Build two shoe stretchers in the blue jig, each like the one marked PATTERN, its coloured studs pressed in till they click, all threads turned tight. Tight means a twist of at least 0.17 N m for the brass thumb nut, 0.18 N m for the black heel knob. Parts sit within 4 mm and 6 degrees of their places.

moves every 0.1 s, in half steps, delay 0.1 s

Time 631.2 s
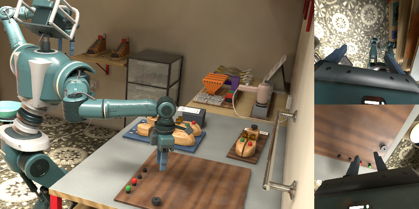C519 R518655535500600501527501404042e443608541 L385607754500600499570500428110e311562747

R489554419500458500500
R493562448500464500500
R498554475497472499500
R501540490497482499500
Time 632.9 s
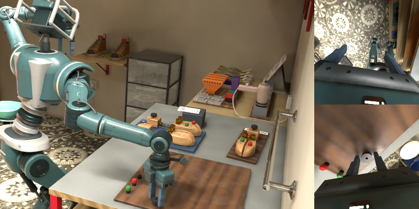C519 R516678519501600500557499418042e445614541 L385607754500600499570500428110e311562747

R500500500500500500483
hold
hold
hold
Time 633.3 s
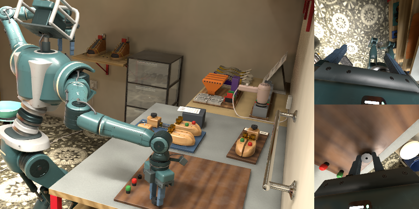C519 R516678519501600500557499418031e444615541 L385607754500600499570500428110e311562747

R500494500500498500500
R501474502500490500500
R500450507501478502500
R497426528501454502500e486478497
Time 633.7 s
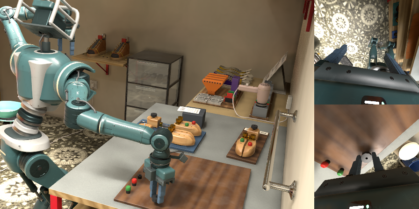C519 R516674519501600500561499421031e444614541 L385607754500600499570500428110e311562747

R494414558500430500500e477480493
R490430589500416500500
R488456612501412502500
R487480625502410503500e487498499
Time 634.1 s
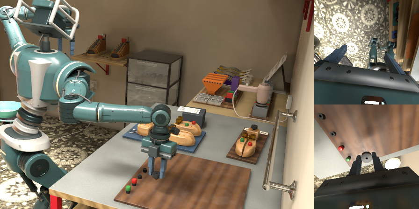C519 R515659533501600499592499461031e440609541 L385607754500600499570500428110e311562747

R486494630502410503500e497508499
R487502632503410501500
R487502632503410501500
R487502632501410502500e531502504
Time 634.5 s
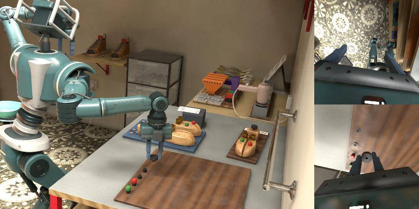C519 R511657560501600500596500527031e438609540 L385607754500600499570500428110e311562747

R487500632501412502500e545508507
R487502632503410501500e558508513
R487502632504410502500
R487500632503410501500
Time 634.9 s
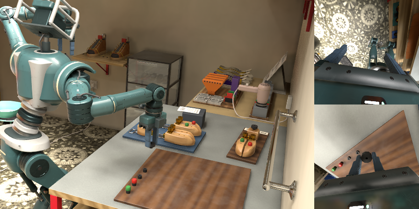C519 R508657588500600500559500580031e447610542 L385607754500600499570500428110e311562747

R487500632501410502500
R487500632501412502500
R486502630501412502500
R484500628502412499500
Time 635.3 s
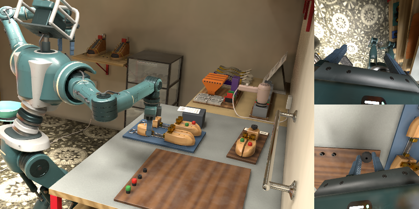C519 R505657616499600500497500600031e466609549 L385607754500600499570500428110e311562747

R486500630502412499500
R487500629503412501500
R487500625501416502500
R487500610502424499500e572502599
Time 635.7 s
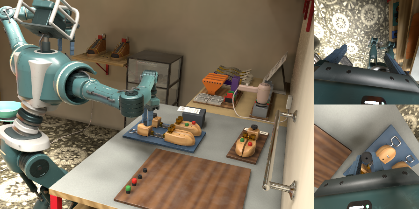C519 R502657643499600500436499577031e488610566 L385607754500600499570500428110e311562747

R489502595502436499500e553498587
R494510561502458499500e532500553
R498518530500478500500e514504526
R501512509
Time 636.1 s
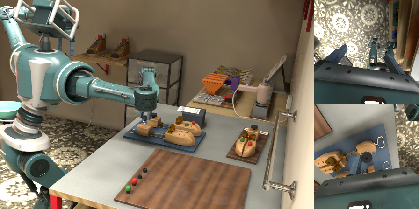C519 R500659660500600500411500546031e500610584 L385608755500600499570500428110e311562747

hold
hold
hold
R498502497503500501500
R497506495504500500500
